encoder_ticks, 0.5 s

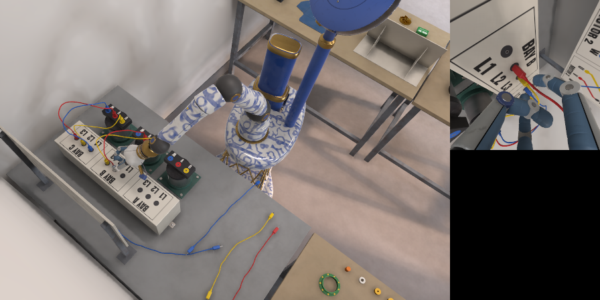R joints 27 29 -8 101 -65 22 89, 529 -417 198, 30 -66 -69, 29 -62 72, 33, tips 0 28 100, 20 11 147, -20 11 147. Torso joints 512. Base. Camera 963 143 1488, -47 -13 -87, -42 91 8
2351,2379,1958,3195,1309,2294,3059,33,0,28,100,20,11,147,-20,11,147,512,0,0,2048

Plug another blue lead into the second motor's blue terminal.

2501,2271,2190,3199,1624,2398,2625,32,0,28,102,20,11,147,-20,11,147,512,0,0,2048
